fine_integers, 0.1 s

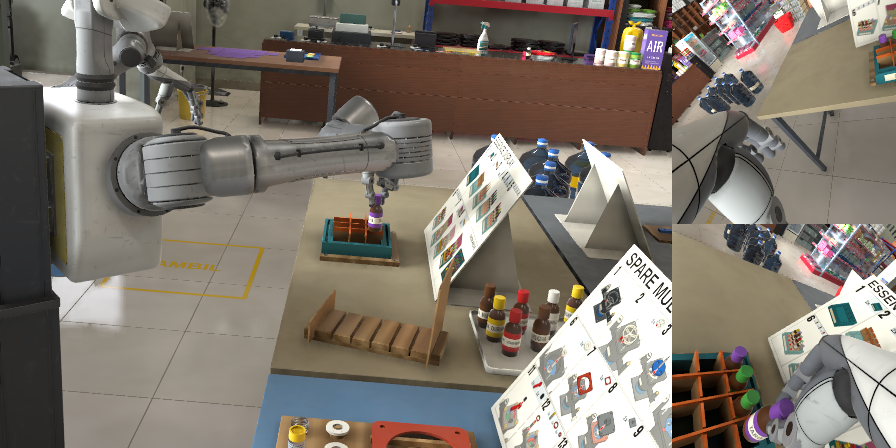R 722 6 144, 0 0 -100, 100 10 0, 7, tips 16 34 134, 17 66 135, 7 49 68, -11 46 60. L 453 500 247, 0 0 -100, -100 0 0, 104, tips 9 10 133, 25 -112 135, 7 -113 135, -11 -113 131. Base. Camera -430 -1271 655, 60 74 -32, 79 -61 7
72208,636,14410,21102,23271,71,725,1580,3379,13406,1690,6557,13511,742,4891,6753,-1069,4619,6009,45319,49986,24655,22194,-22193,-2,10370,877,990,13309,2490,-11247,13484,651,-11255,13531,-1135,-11323,13129,0,0,0

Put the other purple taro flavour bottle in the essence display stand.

72115,643,12907,21100,23274,75,0,1580,4678,13008,1880,5343,13047,739,4892,6745,-1065,4539,6072,45316,49998,24655,22199,-22206,-4,10370,877,989,13310,2490,-11247,13484,651,-11255,13531,-1135,-11322,13129,1,-6,-2
